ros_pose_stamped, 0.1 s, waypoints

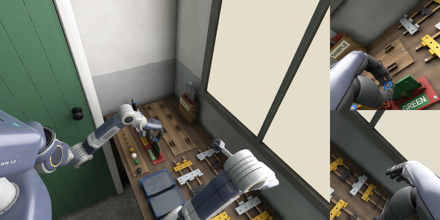R 582 -199 1170, 0 0 -100, 100 0 0, 96, tips 15 -12 123, 21 106 124, 4 106 125, -13 107 122, -28 104 102. L 527 268 975, 3 0 -100, -99 14 -3, 11, tips 15 -34 124, 24 -60 126, 6 -59 125, -10 -41 58, -21 -41 52. Base. Camera 199 -311 1749, 42 63 -66, 83 -55 0
right_pose: {position: {x: 0.5815, y: -0.1985, z: 1.1702}, orientation: {x: 0.707, y: 0.707, z: -0.001, w: 0.000}}
right_gripper: {position: 0.0960}
right_thumb: {thumb_x: 0.0150, thumb_y: -0.0121, thumb_z: 0.1231}
right_index: {index_x: 0.0211, index_y: 0.1057, index_z: 0.1242}
right_middle: {middle_x: 0.0040, middle_y: 0.1063, middle_z: 0.1253}
right_ring: {ring_x: -0.0125, ring_y: 0.1067, ring_z: 0.1216}
right_little: {little_x: -0.0281, little_y: 0.1044, little_z: 0.1022}
left_pose: {position: {x: 0.5269, y: 0.2684, z: 0.9745}, orientation: {x: -0.657, y: 0.753, z: -0.011, w: 0.013}}
left_gripper: {position: 0.0112}
left_thumb: {thumb_x: 0.0147, thumb_y: -0.0336, thumb_z: 0.1243}
left_index: {index_x: 0.0236, index_y: -0.0602, index_z: 0.1256}
left_middle: {middle_x: 0.0061, middle_y: -0.0594, middle_z: 0.1253}
left_ring: {ring_x: -0.0099, ring_y: -0.0415, ring_z: 0.0576}
left_little: {little_x: -0.0214, little_y: -0.0410, little_z: 0.0523}
base: {forward: 0.0000, left: 0.0000, turn_left: 0.000}

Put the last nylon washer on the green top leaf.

right_pose: {position: {x: 0.5821, y: -0.1985, z: 1.1699}, orientation: {x: 0.707, y: 0.707, z: -0.001, w: 0.000}}
right_thumb: {thumb_x: 0.0149, thumb_y: -0.0120, thumb_z: 0.1231}
left_pose: {position: {x: 0.5270, y: 0.2680, z: 0.9668}, orientation: {x: -0.656, y: 0.755, z: -0.011, w: 0.013}}
left_gripper: {position: 0.0000}
left_thumb: {thumb_x: 0.0147, thumb_y: -0.0371, thumb_z: 0.1238}
left_index: {index_x: 0.0236, index_y: -0.0582, index_z: 0.1251}
left_middle: {middle_x: 0.0061, middle_y: -0.0579, middle_z: 0.1248}
left_ring: {ring_x: -0.0100, ring_y: -0.0416, ring_z: 0.0574}
left_little: {little_x: -0.0211, little_y: -0.0410, little_z: 0.0523}
base: {forward: 0.0001, left: 0.0001, turn_left: 0.000}
